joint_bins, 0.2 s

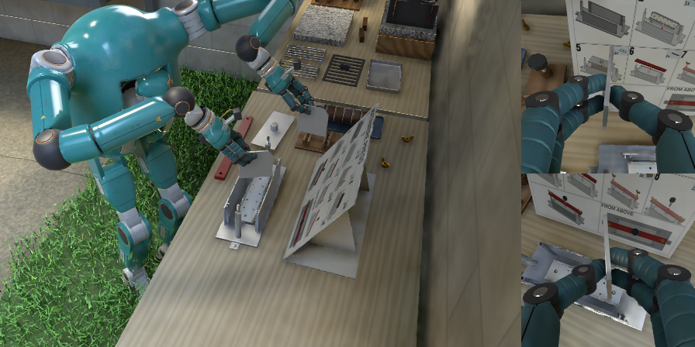R joints 92 50 -53 100 78 -64 107, 577 9 238, 41 55 -73, 80 -60 -1, 0, tips 0 -8 145, 12 7 146, -12 7 147. L joints 120 73 -92 123 -120 90 17, 546 261 249, 65 37 -67, 50 -87 1, 0, tips 0 8 145, 12 -7 146, -12 -8 146. Torso joints 448. Base. Camera 1297 -669 1066, -52 53 -67, 69 72 3

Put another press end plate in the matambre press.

122 132 125 140 110 129 154 0 128 128 128 128 127 128 128 128 128 130 121 130 134 131 137 138 0 128 128 128 128 128 128 128 128 128 128 128 128 128
